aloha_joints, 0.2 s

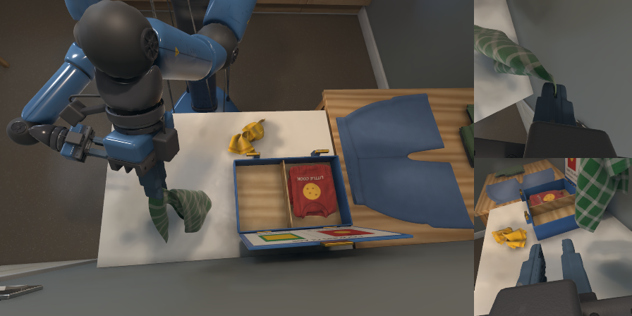R joints 30 13 76 75 -108 -95, 498 -221 273, 20 95 -24, 98 -20 0, 22. L joints -28 50 92 -16 -110 88, 669 -36 547, 56 -1 -83, 77 -36 52, 2. Torso joints 832. Base. Camera 751 64 947, -31 9 -95, 6 100 7
[-0.493, 0.864, 1.601, -0.275, -1.916, 1.530, 0.02, 0.526, 0.222, 1.332, 1.309, -1.880, -1.665, 0.23, 0.832, 0.000, 0.000, 0.000]

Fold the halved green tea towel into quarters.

[-0.515, 0.825, 1.684, -0.325, -1.911, 1.574, 0.00, 0.526, 0.221, 1.333, 1.309, -1.880, -1.665, 0.23, 0.832, 0.000, 0.000, 0.000]
